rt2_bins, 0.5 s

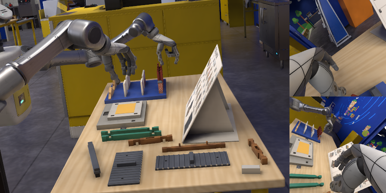R 554 -308 241, 16 23 -96, 55 79 28, 40, tips 14 23 134, 25 79 135, 6 79 136, -11 80 131. L 759 340 138, 0 0 -100, -100 7 0, 31, tips 13 -18 134, 16 -84 135, 7 -47 81, -11 -44 71. Base. Camera 626 -1630 536, 0 96 -27, 99 -3 -11

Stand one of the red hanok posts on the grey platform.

0 129 128 127 128 128 128 158 128 128 128 128 128 128 128 128 128 128 128 128 129 128 127 128 128 128 177 128 128 128 128 128 128 128 128 128 128 128 128 85 133 128
